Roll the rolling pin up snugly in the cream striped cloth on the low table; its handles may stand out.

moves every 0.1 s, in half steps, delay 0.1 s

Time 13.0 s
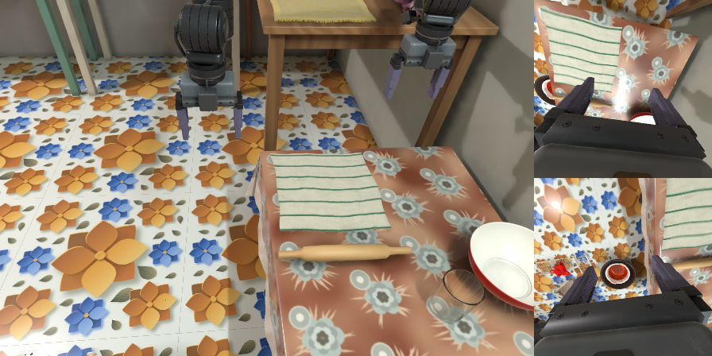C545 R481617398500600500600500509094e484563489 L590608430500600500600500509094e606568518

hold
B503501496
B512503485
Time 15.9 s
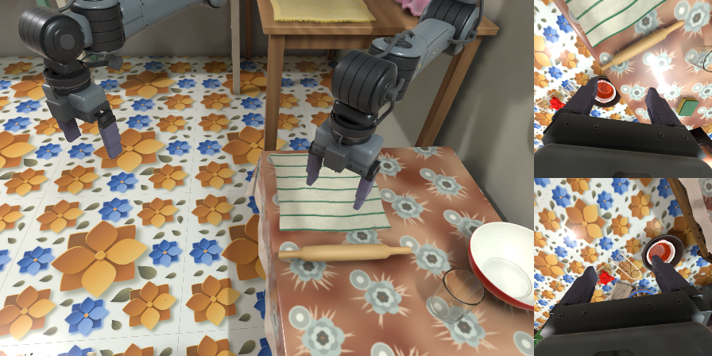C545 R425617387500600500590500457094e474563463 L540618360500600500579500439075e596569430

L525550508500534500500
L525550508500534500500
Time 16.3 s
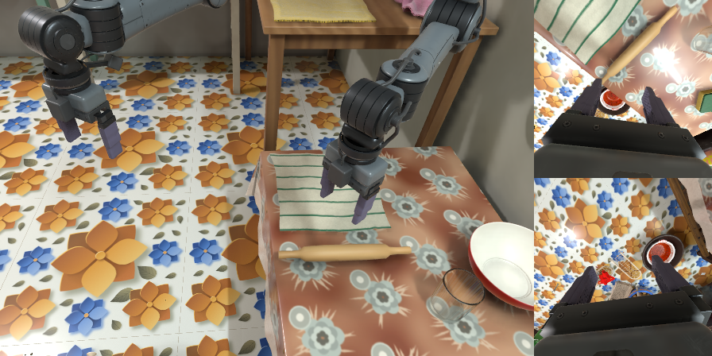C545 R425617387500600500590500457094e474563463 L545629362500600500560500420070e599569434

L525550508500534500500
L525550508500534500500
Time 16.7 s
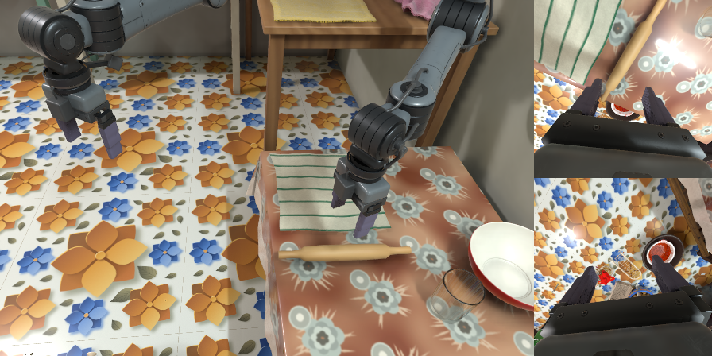C545 R425617387500600500590500457094e474563463 L551641363500600500538500407070e603569434

L523548507500532502500
L523546507500532502500
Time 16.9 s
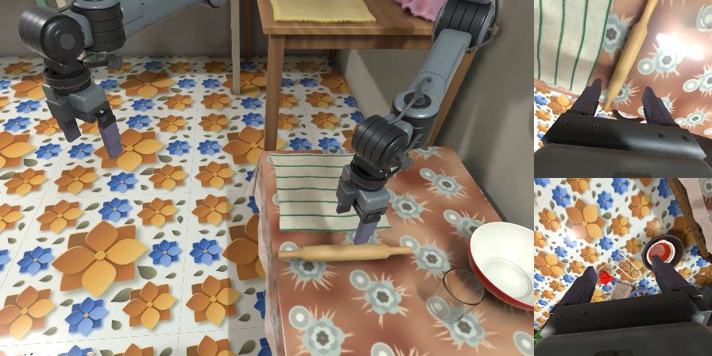C545 R425617387500600500590500457094e474563463 L554646364500600500525500403070e605569433

L521540507500526500500
L516530504498520500500
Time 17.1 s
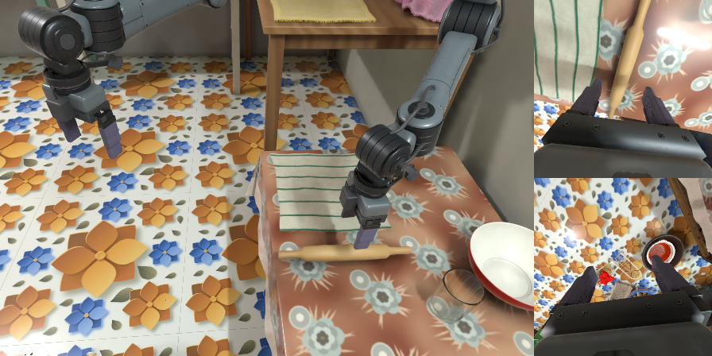C545 R425617387500600500590500457094e474563463 L556651365500600500513500401070e608569432

L508516501
L502504500500502500500
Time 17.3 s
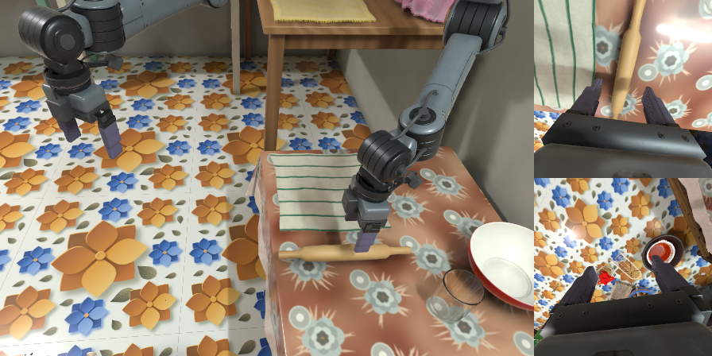C545 R425617387500600500590500457094e474563463 L558654365500600500507500400070e610569431

hold
hold
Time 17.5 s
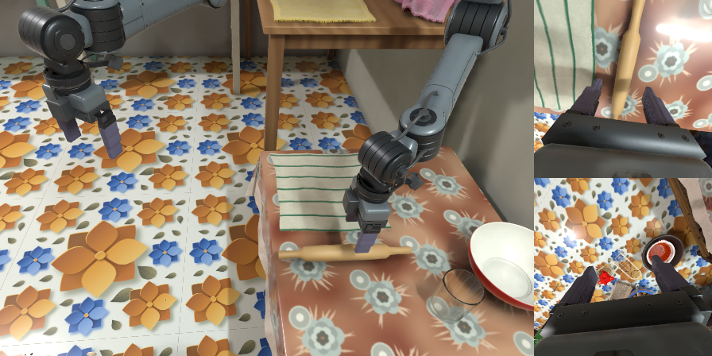C545 R425617387500600500590500457094e474563463 L558654365500600500507500400070e610569431

L496512499
L492526499
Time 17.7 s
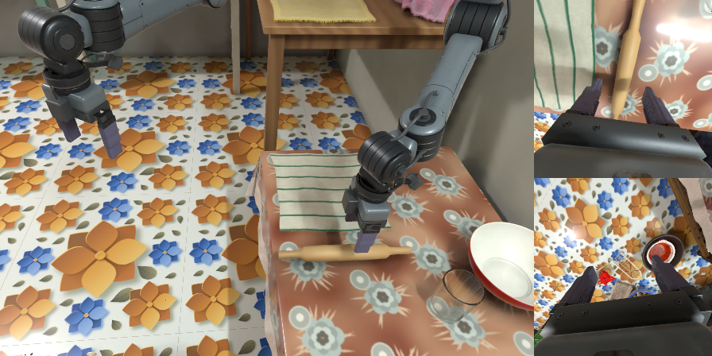C545 R425617387500600500590500457094e474563463 L558655365500600500507500400070e610569431

L490542497
L488554496
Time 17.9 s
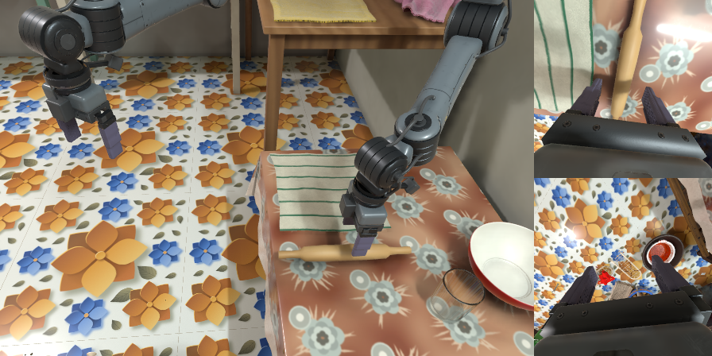C545 R425617387500600500590500457094e474563463 L556658365500600500507500400070e609569429

L492554499
L496546499500500500460
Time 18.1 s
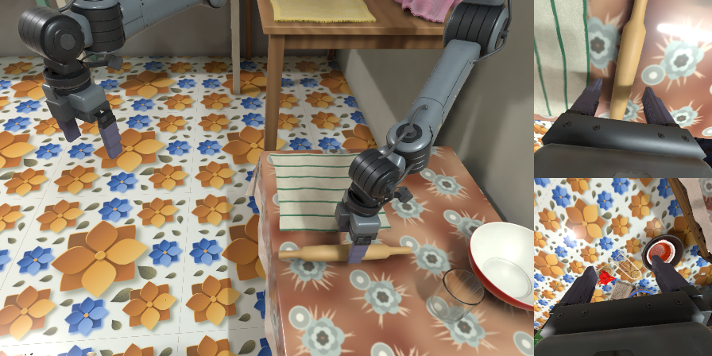C545 R425616387500600500590500457094e474563463 L555665365500600500507500400070e608568426

L500534500500500500460
L500522500500500500460
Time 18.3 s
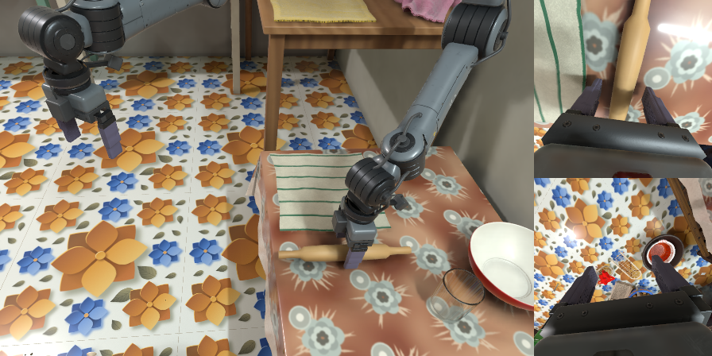C545 R425617387500600500590500457094e474563463 L555670365500600500507500400070e606568423

hold
L500502500
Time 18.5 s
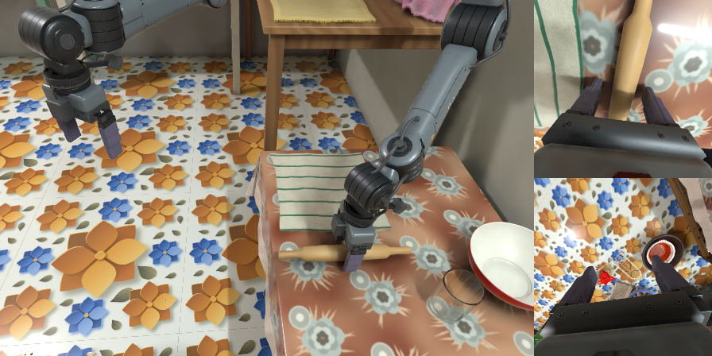C545 R425617387500600500590500457094e474563463 L555672365500600500507500400067e605568421

L500500500500500500460
L500500500500500500460
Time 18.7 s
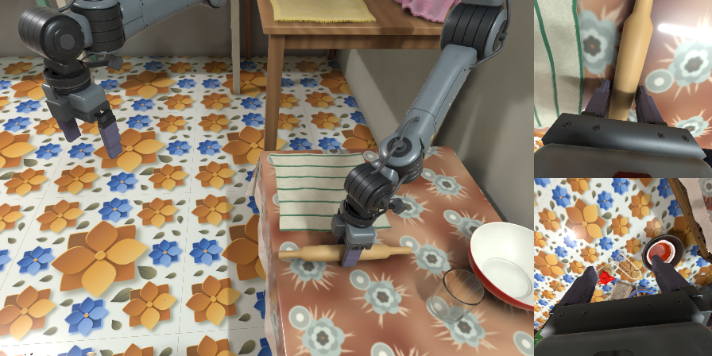C545 R425617387500600500590500457094e474563463 L555672365500600500507500400038e605568421

L500500500500500500490
L500500500500500500490
L500500500500500500490
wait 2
L499484504
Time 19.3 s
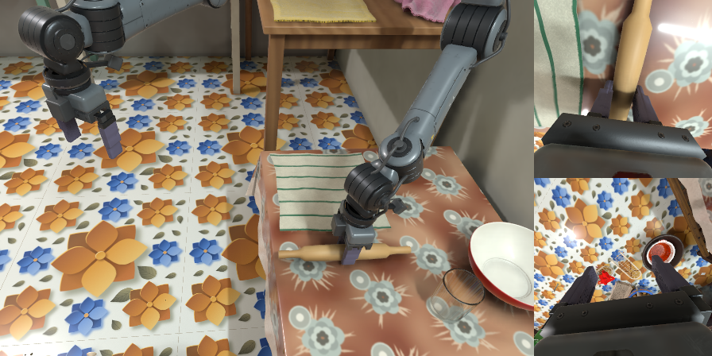C545 R425617387500600500590500457094e474563463 L555672365500600500507500400035e605568421

L498470512
L498470542
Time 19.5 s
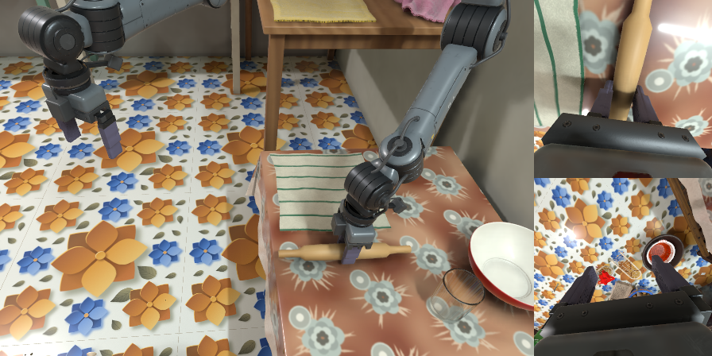C545 R425616387500600500590500457094e474563463 L555670365500600500507500400035e606568422

L495476572
L494488594
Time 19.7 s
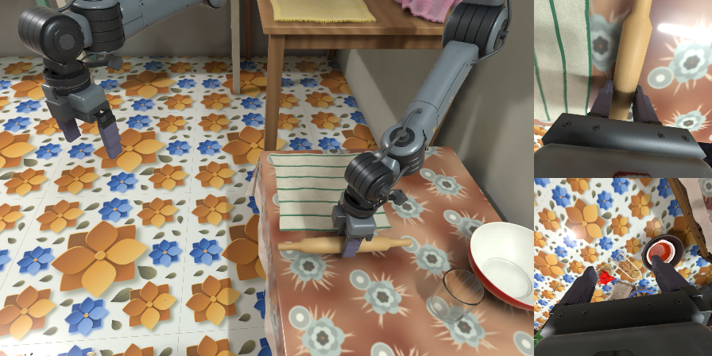C545 R425616386500600500590500457094e474563463 L555667369500600500507500400035e608568427

L493496602
L491500602
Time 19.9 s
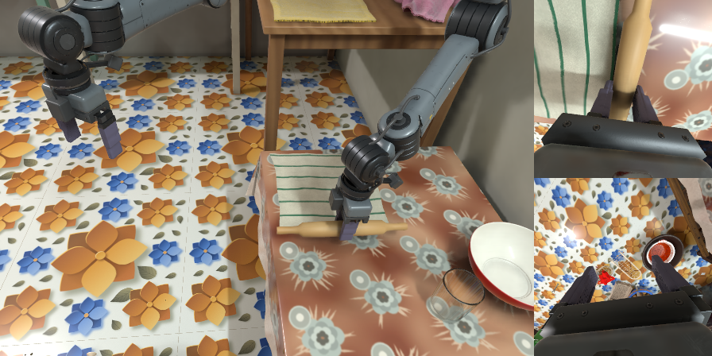C545 R425617387500600500590500457094e474563463 L554665379500600500507500400035e613569434

L491500602
L493500604
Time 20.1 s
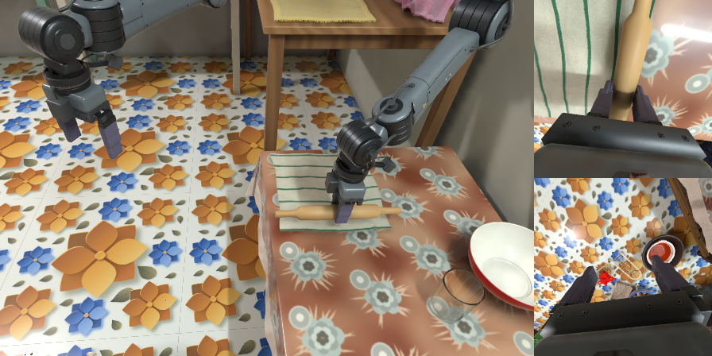C545 R425617387500600500590500457094e474563463 L553665391500600500507500400035e617568439

L493500606
L493500604
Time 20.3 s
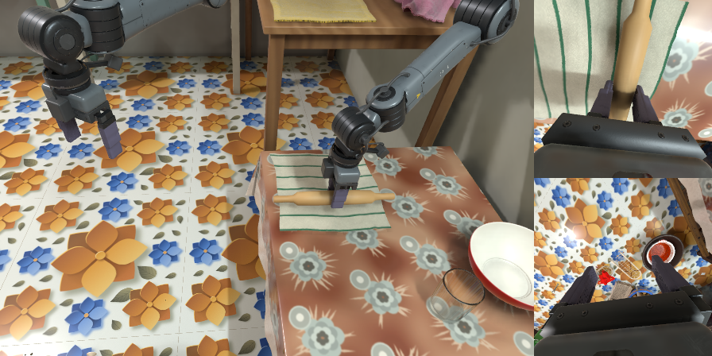C545 R425616387500600500590500457094e474563463 L553665403500600500507500400035e621567443

L492500598
L495514578
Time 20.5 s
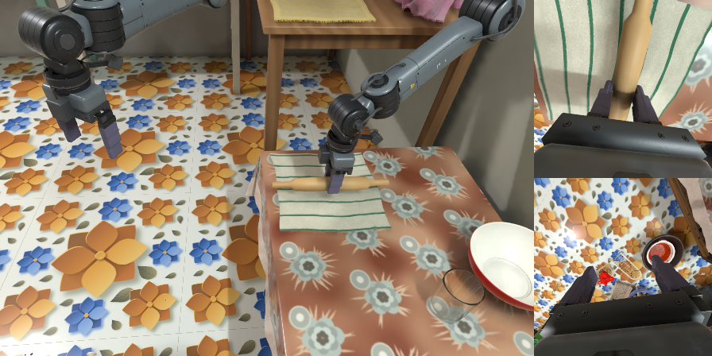C545 R425617387500600500590500457094e474563463 L552665414500600500507500400035e625566446

L496526556
L498528528
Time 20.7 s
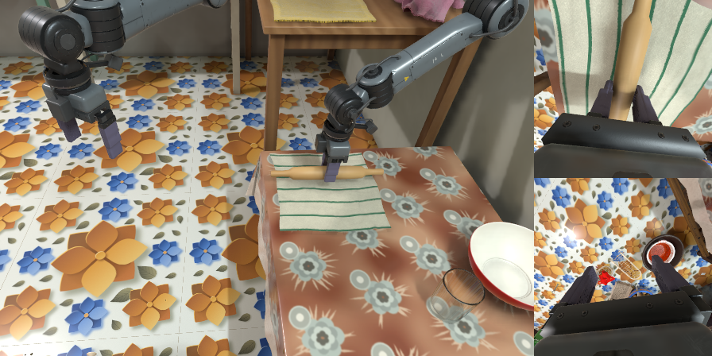C545 R425617387500600500590500457094e474563463 L551666424500600500507500400035e626566447

L499524508500500500514
L500514498
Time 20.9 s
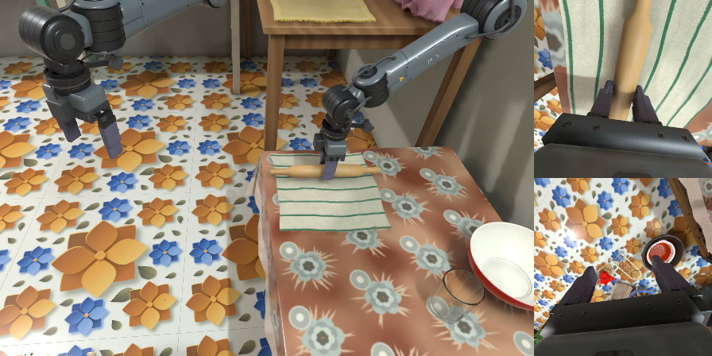C545 R425617387500600500590500457094e474563463 L551670428500600500507500400035e625566447

hold
hold
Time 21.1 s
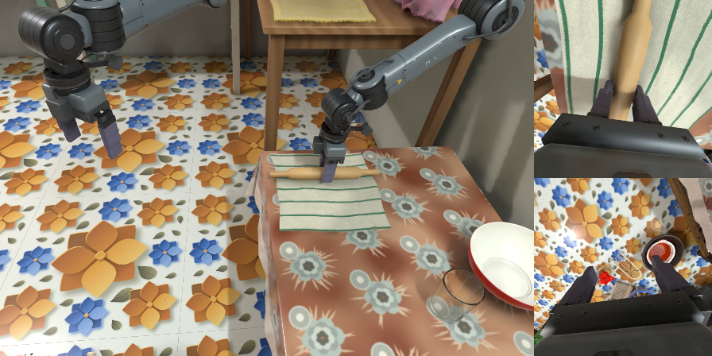C545 R425616387500600500590500457094e474563463 L551671427500600500507500400041e624566447

hold
hold
L500488500
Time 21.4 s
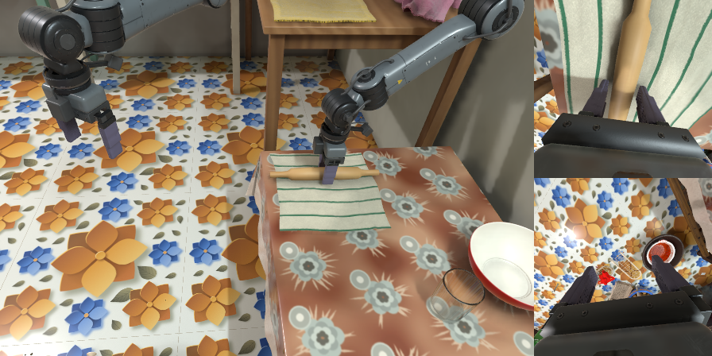C545 R425617387500600500590500457094e474563463 L551671427500600500507500400049e624566447

L500474502500500500479
L499456506
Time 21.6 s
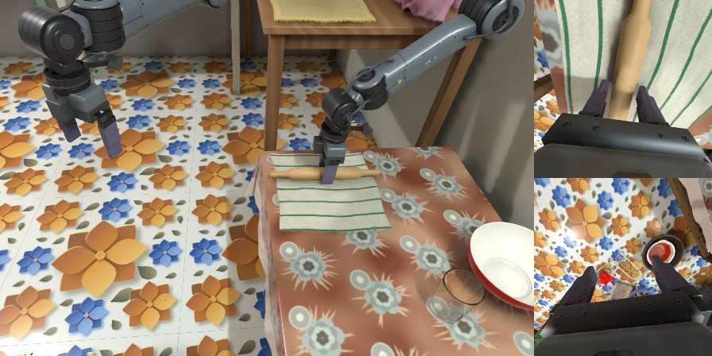C545 R425617387500600500590500457094e474563463 L551670427500600500507500400049e625566447

L500448516
L498468544
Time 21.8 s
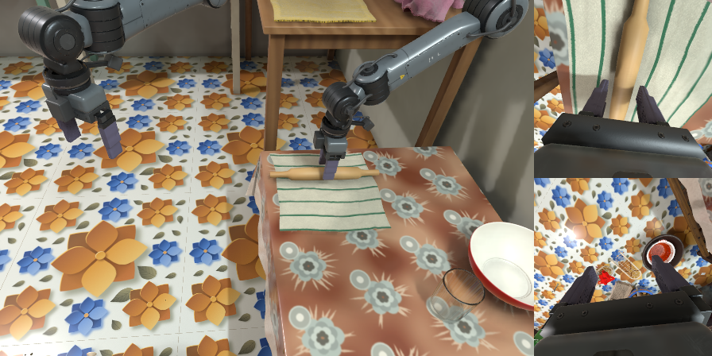C545 R425617387500600500590500457094e474563463 L551666428500600500507500400049e627565448

L494496572
L492518580
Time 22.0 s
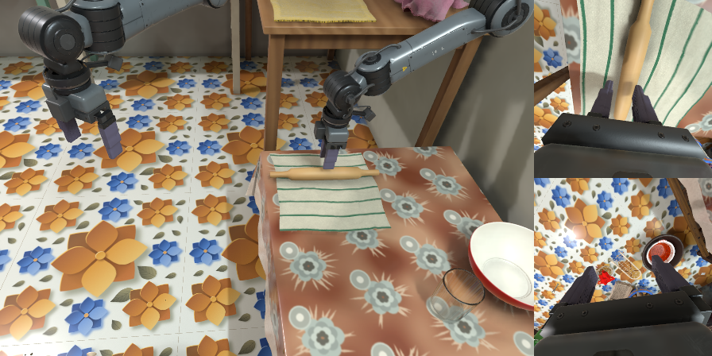C545 R425617387500600500590500457094e474563463 L551661432500600500507500400028e630565448

L494530570
L495526548
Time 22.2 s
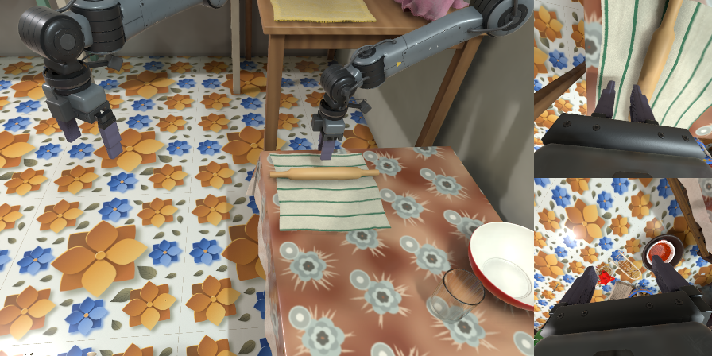C545 R425617387500600500590500457094e474563463 L550663441500600500507500400028e629565448

L498516528
L498508512
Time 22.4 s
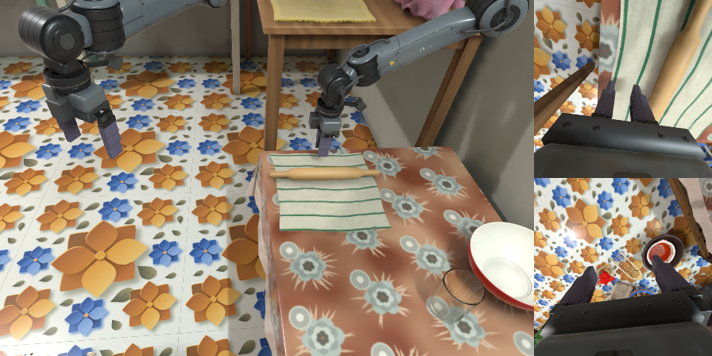C545 R425617387500600500590500457094e474563463 L550666447500600500507500400028e627565449

L499502504
hold
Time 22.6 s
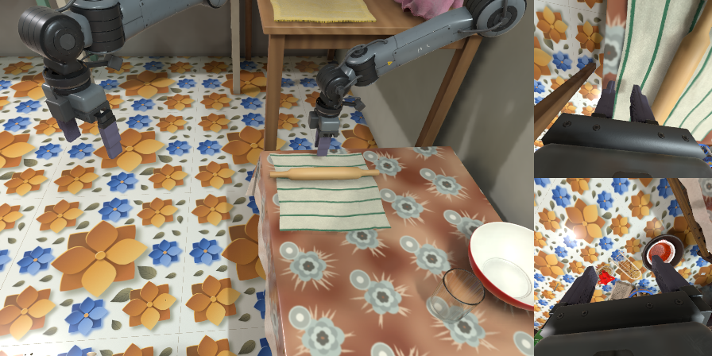C545 R425617387500600500590500457094e474563463 L550667449500600500507500400028e626565449

hold
L502514500500502500500
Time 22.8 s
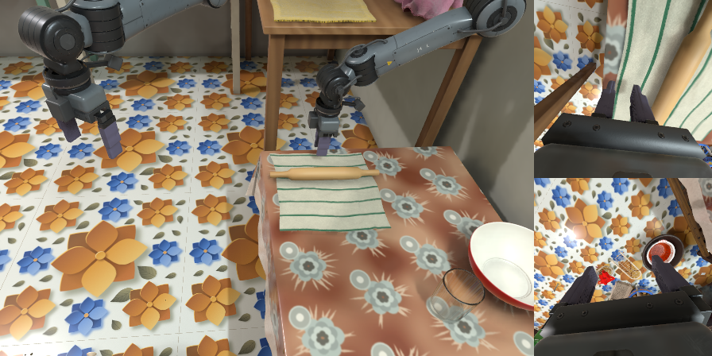C545 R425617387500600500590500457094e474563463 L550667449500600500507500400028e626565449

L502526502500504500500
L500526502
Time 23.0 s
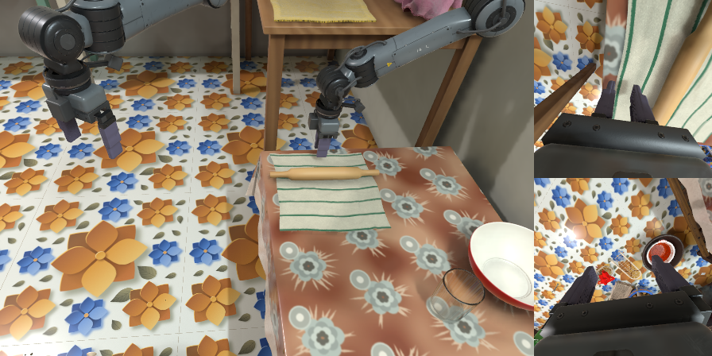C545 R425617387500600500590500457094e474563463 L550670449500600500506500400028e626566450

L500520502500502500500
L500518500
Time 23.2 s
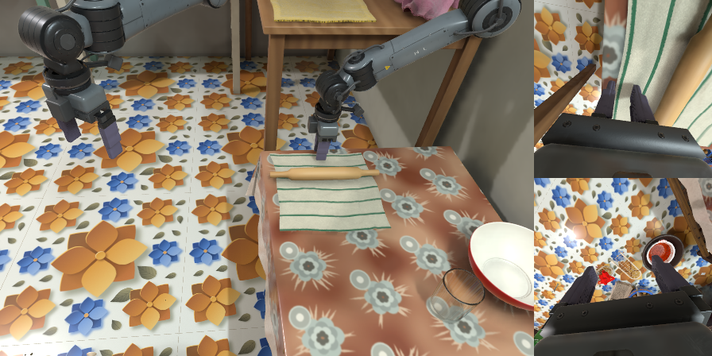C545 R425617387500600500590500457094e474563463 L550672449500600500505500400028e624566450

L500516500500500500493
L500508498
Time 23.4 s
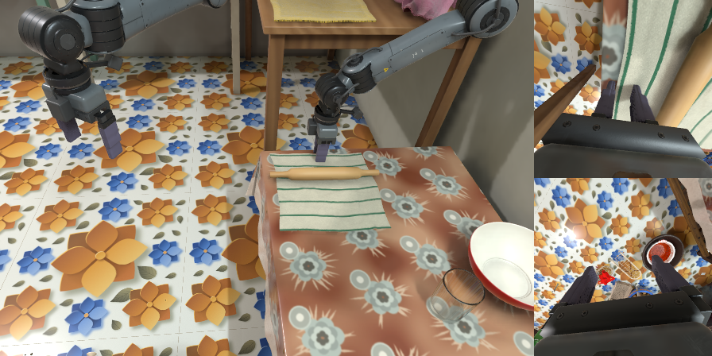C545 R425617387500600500590500457094e474563463 L550674449500600500505500400028e623566450

L501506496500500500485
hold
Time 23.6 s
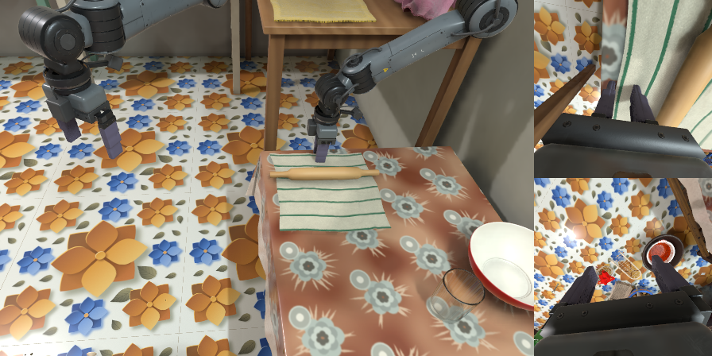C545 R425617387500600500590500457094e474563463 L550674449500600500505500400028e623566450

L503506494502500500484
L502506500
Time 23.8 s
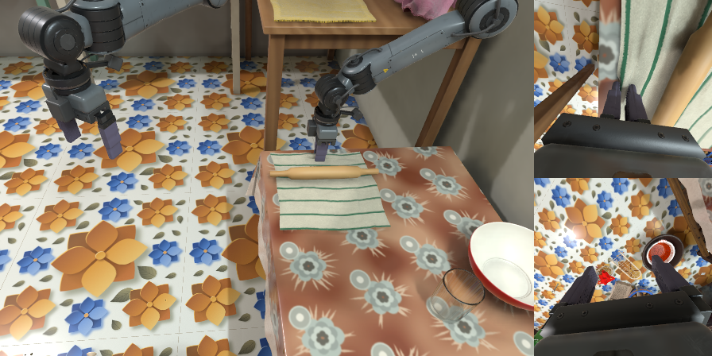C545 R425617386500600500590500457094e474563463 L550674448500600499505499400008e623566449

L502506500
L502506498
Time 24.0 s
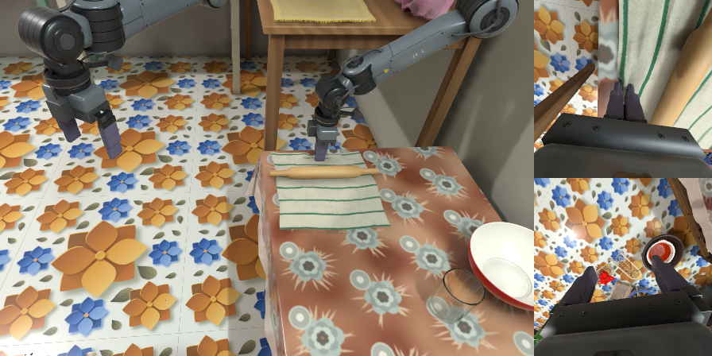C545 R425617387500600500590500457094e474563463 L550674448500600500505500400007e623566450

L502506498
hold
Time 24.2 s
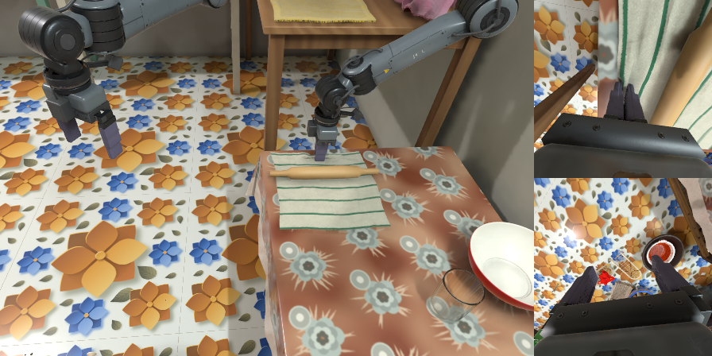C545 R425617387500600500590500457094e474563463 L550674448500600500505500400007e623566450

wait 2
L503494492
L504478486504500501500
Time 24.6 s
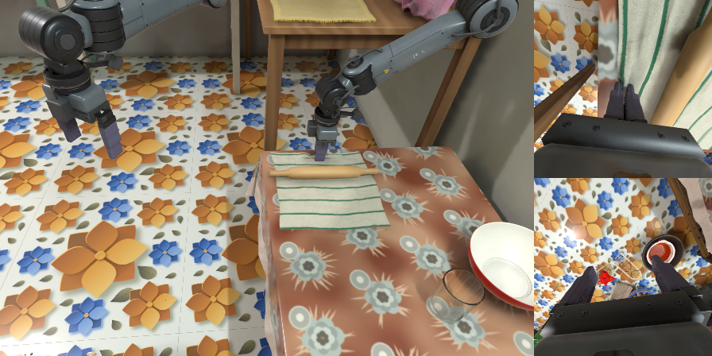C545 R425617387500600500590500457094e474563463 L550674448500600500505500400007e623566450

L503456480508500501500
L500442470512500500500e523490524
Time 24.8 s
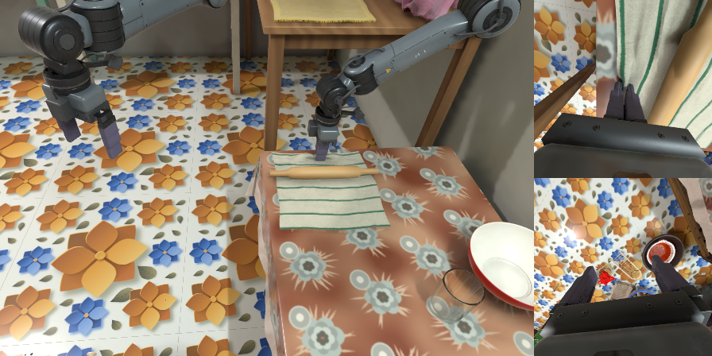C545 R425617387500600500590500457094e474563463 L550672446500600501505501400007e625566450

L501444454518500501500
L500458443524500502500
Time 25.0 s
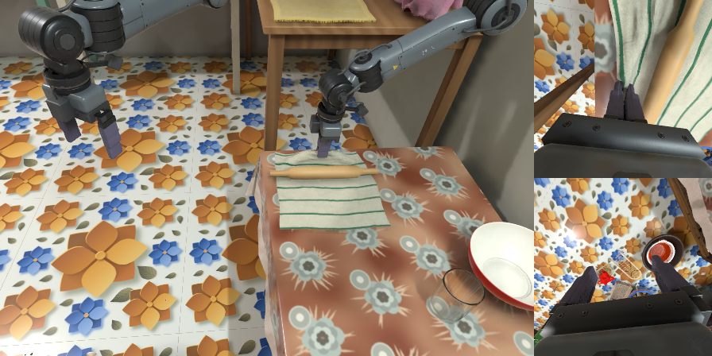C545 R425617387500600500590500457094e474563463 L550665443500600506505506400007e627565452

L503480436528500500500
L506500434530500500500
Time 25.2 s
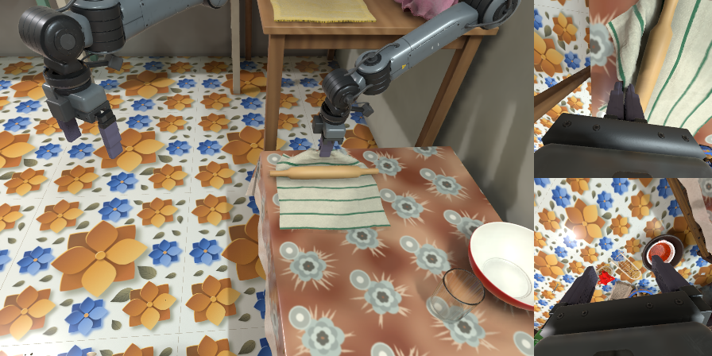C545 R425617387500600500590500457094e474563463 L550660437499599515505515401007e625564458

L505516438530500502500
L504524444526500502500
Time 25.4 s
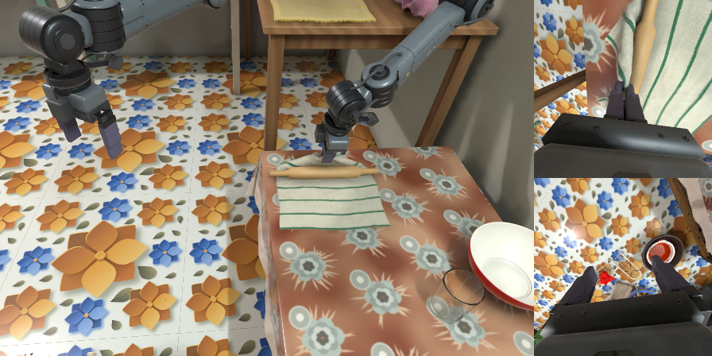C545 R425617387500600500590500457094e474563463 L551660430499596527505527404007e615565463

L505526450522500499500
L504524456518500501500
